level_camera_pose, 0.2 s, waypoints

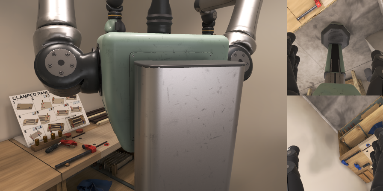R 333 88 1110, 0 100 0, -96 0 -29, 126, tips 0 -75 145, 23 74 147, 0 74 147, -23 74 147. L -126 43 939, 0 100 0, 96 0 29, 126, tips 0 76 145, 23 -74 147, 0 -74 147, -23 -74 147. Base. Camera 1413, 0 24 97, 100 -1 0
R583522527500600500404500471126t500500500i500500500m500500500r500500500 L468511485500600500596500529126t500500500i500500500m500500500r500500500 B500500500

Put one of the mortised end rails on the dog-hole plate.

B500500501
